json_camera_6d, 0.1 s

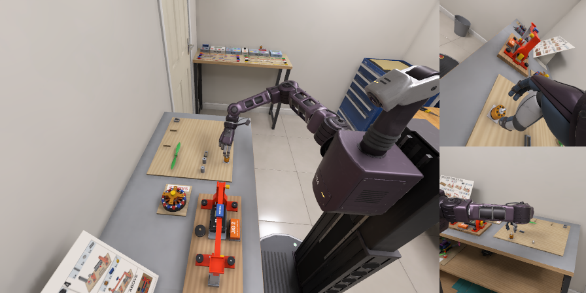R 42 23 1005, -5 75 66, -29 62 -72, 42, tips 12 12 104, 20 67 105, 5 67 105, -8 34 55, -18 33 50. Base. Camera 1614, 4 -75 -66
{"arm": {"position": [0.042, 0.023, 1.005], "rotation": [0.955, 0.229, -0.190, -0.294, 0.623, -0.725], "gripper": 0.042, "thumb": [0.012, 0.012, 0.104], "index": [0.020, 0.067, 0.105], "middle": [0.005, 0.067, 0.105], "ring": [-0.008, 0.034, 0.055], "little": [-0.018, 0.033, 0.050]}, "base": [0.000, 0.000, 0.000]}

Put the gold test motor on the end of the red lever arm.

{"arm": {"position": [0.040, 0.029, 1.010], "rotation": [0.955, 0.229, -0.190, -0.294, 0.623, -0.725], "gripper": 0.043, "thumb": [0.012, 0.012, 0.104], "index": [0.020, 0.067, 0.105], "middle": [0.005, 0.067, 0.105], "ring": [-0.008, 0.034, 0.055], "little": [-0.018, 0.033, 0.050]}, "base": [0.000, 0.000, 0.000]}
